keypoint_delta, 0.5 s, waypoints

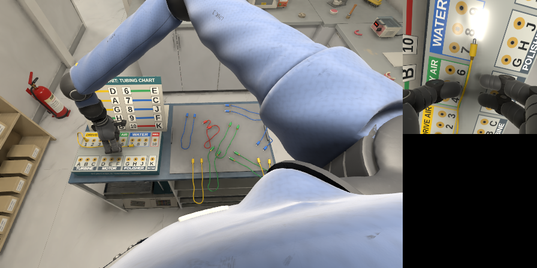R -396 792 434, -2 100 -1, 18 0 -98, 25, tips 0 -24 158, 15 23 160, -15 23 160. Base. Head -25 58. Camera 899, 0 85 52, 100 0 0

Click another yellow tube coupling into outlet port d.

R530538505508500496502500504t500500500i500500500m500500500 B500500500 E501500
